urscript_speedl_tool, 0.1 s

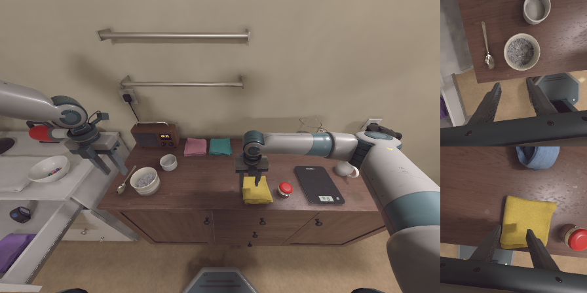R 136 603 371, 8 100 0, 100 -8 1, 57. L -402 463 339, 0 100 0, 100 0 0, 56. Base. Head 0 44. Camera 789, 0 70 72, 100 0 0

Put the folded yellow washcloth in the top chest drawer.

speedl(in_tool([0.011, -0.015, 0.066, -0.04, -0.03, -0.01]), a=5) # right
rq_move(142) # right
speedl(in_tool([0.000, 0.000, 0.000, 0.00, 0.00, 0.00]), a=5) # left
rq_move(143) # left
set_base([0.000, 0.000, 0.00])
set_head([0.00, 0.00])
